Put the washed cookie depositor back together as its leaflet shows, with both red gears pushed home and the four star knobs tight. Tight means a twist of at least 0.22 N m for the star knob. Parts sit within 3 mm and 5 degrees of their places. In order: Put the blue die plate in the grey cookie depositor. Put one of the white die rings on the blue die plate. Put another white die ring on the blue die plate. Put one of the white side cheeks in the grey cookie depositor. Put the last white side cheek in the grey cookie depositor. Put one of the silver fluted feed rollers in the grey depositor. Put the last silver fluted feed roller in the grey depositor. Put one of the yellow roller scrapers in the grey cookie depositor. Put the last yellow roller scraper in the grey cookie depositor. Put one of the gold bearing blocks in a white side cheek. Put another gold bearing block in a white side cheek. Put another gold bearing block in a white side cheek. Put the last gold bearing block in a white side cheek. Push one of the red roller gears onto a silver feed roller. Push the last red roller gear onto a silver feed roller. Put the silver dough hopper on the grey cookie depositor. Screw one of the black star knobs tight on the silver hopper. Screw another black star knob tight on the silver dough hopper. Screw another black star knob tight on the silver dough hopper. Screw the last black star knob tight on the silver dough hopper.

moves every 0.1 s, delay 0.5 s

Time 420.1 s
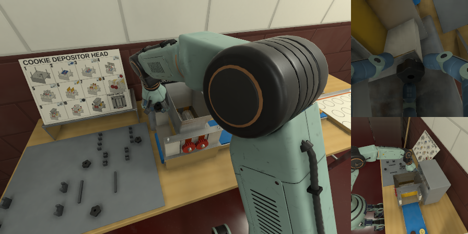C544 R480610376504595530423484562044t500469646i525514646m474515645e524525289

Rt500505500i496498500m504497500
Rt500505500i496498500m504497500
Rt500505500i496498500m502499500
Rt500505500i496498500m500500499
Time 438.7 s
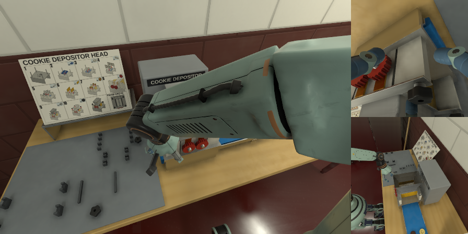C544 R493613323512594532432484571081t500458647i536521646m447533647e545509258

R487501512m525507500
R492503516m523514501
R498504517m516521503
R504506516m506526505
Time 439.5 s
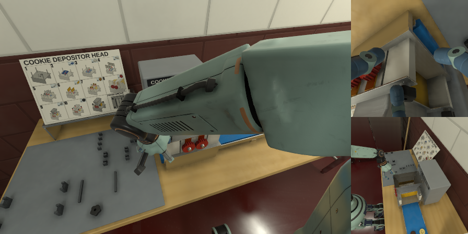C544 R487612325513593533433483573058t500458647i536521646m472501640e541510262

R509501487m484496502
R504499485m491488502
R498499485m499483501
R492499487m508480501
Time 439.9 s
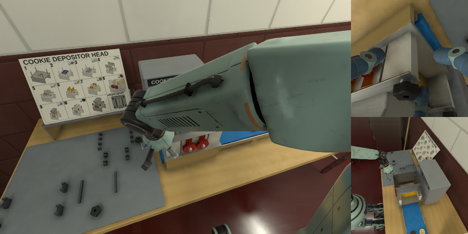C544 R491613328512594533431484571068t500458647i536521646m477536644e542510261

R487498491m518479500
R484498495m525478499
R483499501m532481498
R485500507m535489497
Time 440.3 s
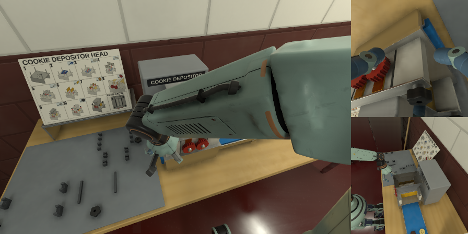C544 R493614323512594532431485571085t500458647i536521646m448545646e544509258

R489501513m531500497
R496502516m522510500
R503503515m509516503
R509505513m498520507
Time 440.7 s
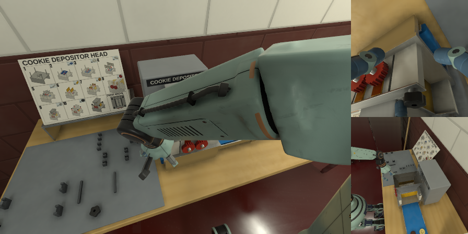C544 R489613321512594531433485573080t500458647i536521646m441515645e542509259

R513506509m488522510
R515507504m480525512
R514507500m469528513
R512507496m463529512
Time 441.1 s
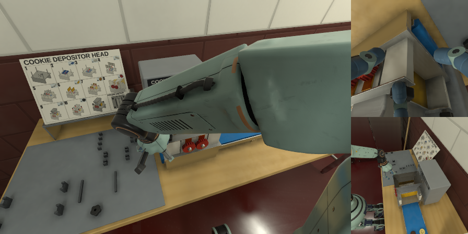C544 R487612326513594533433484572053t500458647i536521646m480499637e540510262

R507507494m454527511
R502507493m448523508
R497506495m446518504
R493505498m448514501
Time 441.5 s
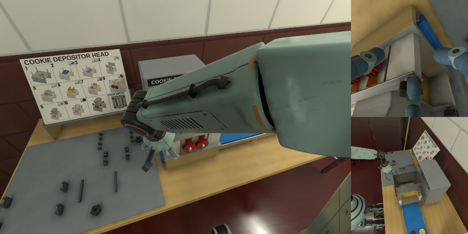C544 R491612326512593534432483571049t500458647i536521646m495513635e543509261

R491504504m451512498
R490502508m455512496
R494497509m457514494
R498492507m459514493
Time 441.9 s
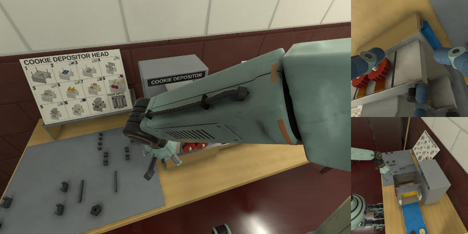C544 R492612321511593534431483570063t500458647i536521646m483531644e546509258

R503487505m462508493
R505486502m477498495
R501491501m520485504
Rm532483505
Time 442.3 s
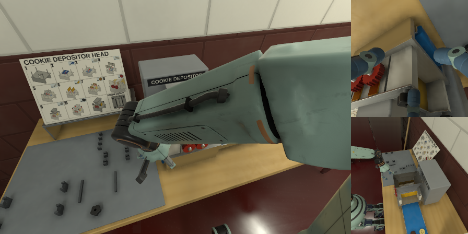C544 R487613320512594533431484571069t500458647i536521646m466528648e543509260

Rm531485504
Rm518492500
R502500502t500505500i496498500m503500500
R507499517m509496500
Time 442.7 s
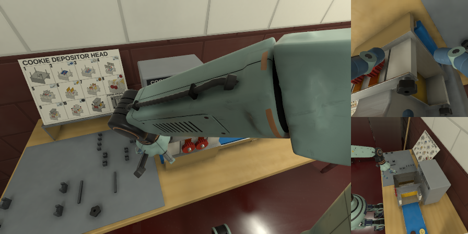C544 R487608321512594532432484571094t500458647i536521646m428538642e544509258

R513499531500498500500t500505500m510495500
R514500530499488501500t500505500i496498500
R511501519498479503500i496498500m505497500
R508504509498479502500t500503499i496498499m504498499
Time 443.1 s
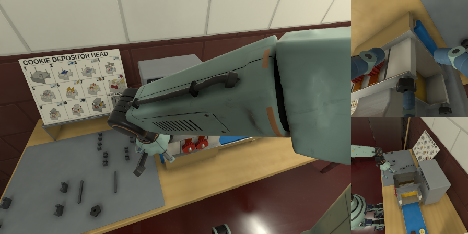C544 R487608321512594532432484571069t500458647i536521646m461522646e544509258

R504507503499484501500t500511497i487492496m513493496
R500506500500491501500t500503499i497498499m504498499
R500502500t500507498i492495498m509495497
Rt500494502i506503503m496503502
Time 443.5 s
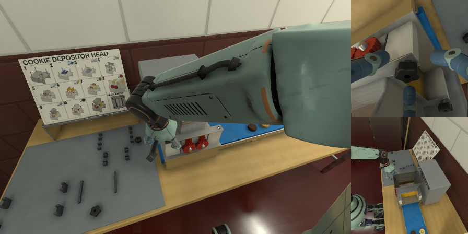C544 R492608332507595531424485563055t500465647i531518646m470518647e544509259

Ri505503502m495503502
Rm494504502
Rm497502501
Rt500505500i496498500m505497500
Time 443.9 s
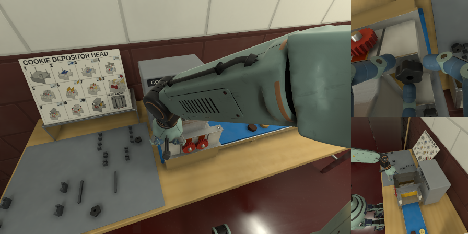C544 R493610333498595530413484547040t500472645i523514644m475514645e545509257

Rt500505500i496498500m505497499
Rt500505500m505497499
Rt500505500i496498500m505497500
Rt500505500i496498500m501500500
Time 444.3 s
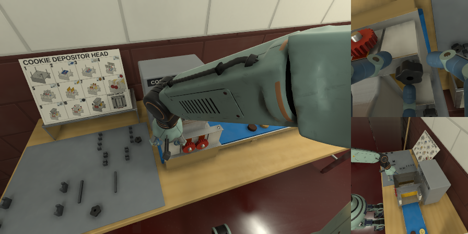C544 R493610333498595530413484547050t500467647i528516646m470517647e546509257

Rt500505500i496498500
Rt500505500i496498500m500500499
Rt500505500i496498500
Rt500505500i496498500
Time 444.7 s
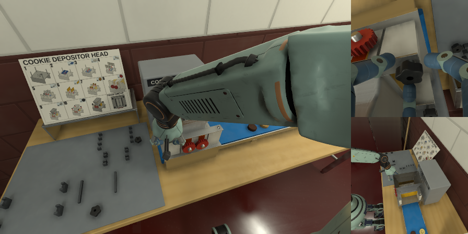C544 R493610333498595530413484547041t500472647i524514646m474515647e545509257

Rt500499500i496497500
R500500500t500510495i489493494m513492495
Rt500519490i478486486m525485488
R500500500500501500500t500520490i477487485m525485487
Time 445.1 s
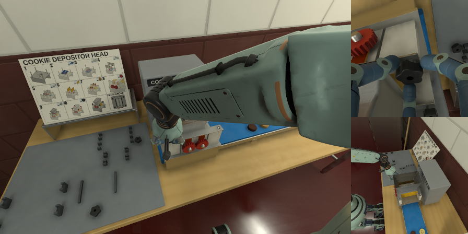C544 R493610333498595530413484547034t500478647i520512646m474515647e545509257

R500500500500508499500
R499500500500515499500m525487487
R498499500500520498500t500519490i477487485m525486486
R498500500500522498500i476487485m526485486
R498500501500523498500t500520489i475486484m526484485
R498500501500523498500m527484485
